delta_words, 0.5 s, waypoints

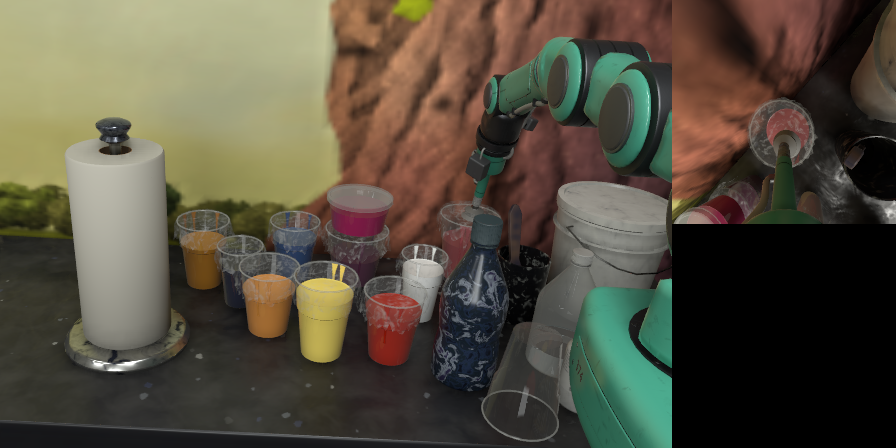R 287 466 1120, 0 93 38, 72 26 -64, 40. Camera 595, 3 40 91, 100 -7 0

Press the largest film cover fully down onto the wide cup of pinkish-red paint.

R left 2 up 20 away 22 tipaway 9
